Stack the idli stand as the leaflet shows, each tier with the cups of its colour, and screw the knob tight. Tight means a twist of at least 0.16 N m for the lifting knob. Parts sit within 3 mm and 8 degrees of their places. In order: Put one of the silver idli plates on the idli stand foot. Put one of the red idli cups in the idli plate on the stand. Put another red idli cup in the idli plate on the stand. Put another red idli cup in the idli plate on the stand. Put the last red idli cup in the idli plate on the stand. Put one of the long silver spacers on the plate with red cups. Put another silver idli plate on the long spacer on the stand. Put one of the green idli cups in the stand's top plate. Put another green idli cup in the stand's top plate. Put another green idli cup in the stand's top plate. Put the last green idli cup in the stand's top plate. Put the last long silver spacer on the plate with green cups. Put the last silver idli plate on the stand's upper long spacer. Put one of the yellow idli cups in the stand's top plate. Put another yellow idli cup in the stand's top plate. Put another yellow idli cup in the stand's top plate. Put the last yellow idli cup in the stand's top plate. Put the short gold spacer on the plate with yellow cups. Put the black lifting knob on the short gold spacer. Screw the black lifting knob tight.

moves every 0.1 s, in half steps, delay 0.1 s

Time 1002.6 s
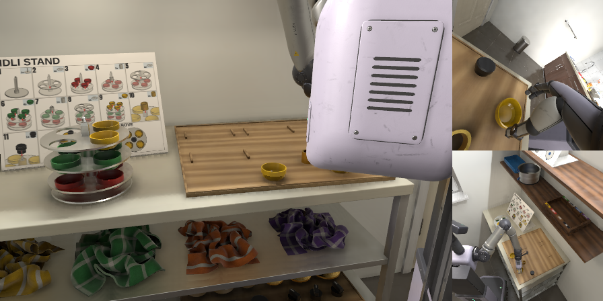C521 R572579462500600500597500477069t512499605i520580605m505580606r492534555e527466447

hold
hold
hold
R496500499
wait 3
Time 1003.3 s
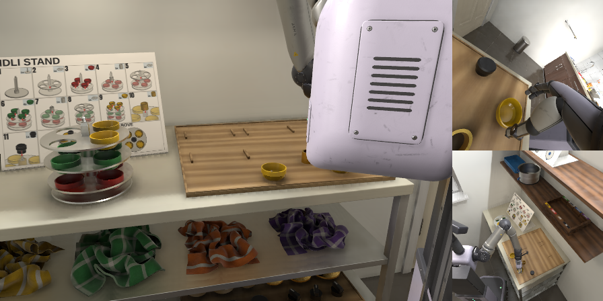C521 R571579462500600500597500478069t512499605i520580605m505580606r492534555e527467447

hold
R500516500
R498534500
R498548500
R498548500
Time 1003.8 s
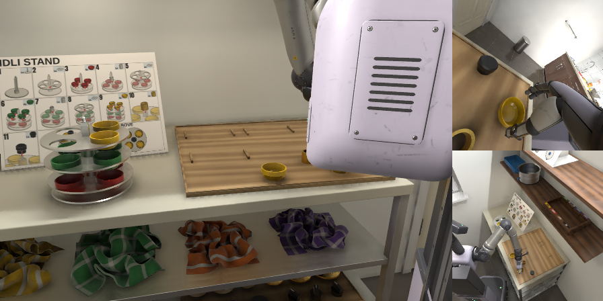C521 R571582462500600500597500478069t512499605i520580605m505580606r492534555e527469448

R500534498
R500518498
hold
hold
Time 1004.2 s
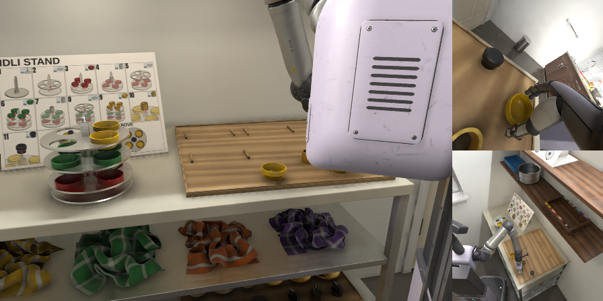C521 R571588462500600500597500478069t512499605i520580605m505580606r492534555e525475452

hold
Rt500505500i500495500m500495500
R498500498
Ri500495500m500495500
Rt500504500i500496500m500496500
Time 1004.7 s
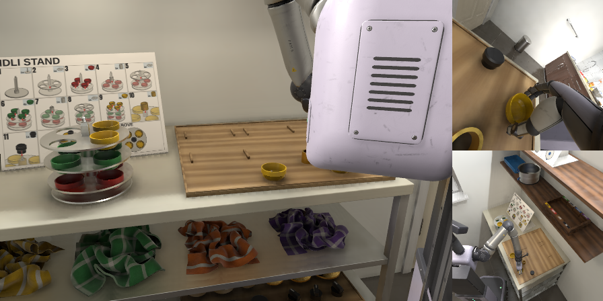C521 R571588462500600500597500478060t513503605i520575605m505576606r492534555e525475452

R500500498t500508500i500496500m500496499
Rt500502500i500499500m500498500
R500496498t500508500i500496500m500496499
R500490500t501516499i499491500m500492499r500500498
R500472498t501520498i499490499m500490498
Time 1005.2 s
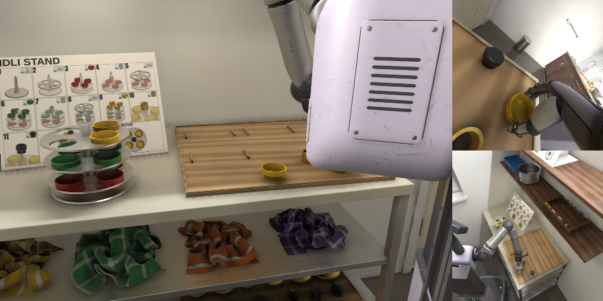C521 R571588462500600500597500478055t512505605i520573605m505573605r492534555e525475452

R500454498t501516499i499492500m500492499r500500497
R500440498t501512499m500493499e516444464
R498436498t501509500i500495500m500495500r500500498
R498452498t500506500i500496500m500496500r500500498
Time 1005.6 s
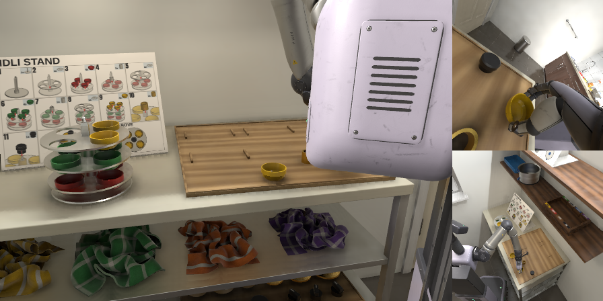C521 R571583462500600500597500478053t513506605i520572605m505572605r492534552e527470449

R498472498t500505500i500497500m500497500r500500498
Rt500504500i500498500m500498500r500501498
R500496498r500501500
hold
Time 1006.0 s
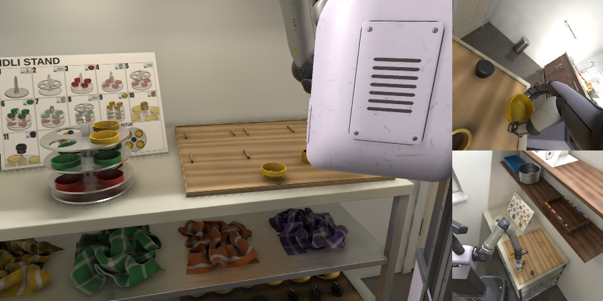C521 R571577462500600500597500478054t513505605i520572605m505572605r492534550e528464445

Rt500506500
R482482498500496500500i499497500m500497500
R451452498500488500500
R409426495500478500500
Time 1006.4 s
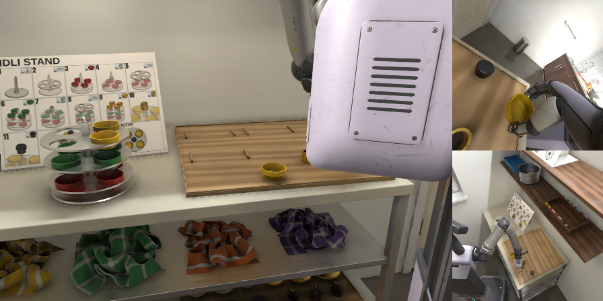C521 R570576462500600500598500478055t512505604i520572605m505572606r492535550e528464444

R371414493500466500500e485430395
R347418490500458498500
R332424491500454500500
R324432492500452500500
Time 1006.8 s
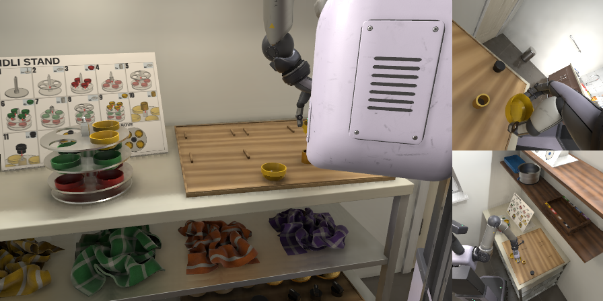C521 R550563461500600500600500497054t512505604i520572605m505572606r492535550e526453430

R320436491500450500500t501505500e488480432
R318440489500448500500e479490443
R317444488498446500500e473500453
R315450486498444502500t500505500e468506467
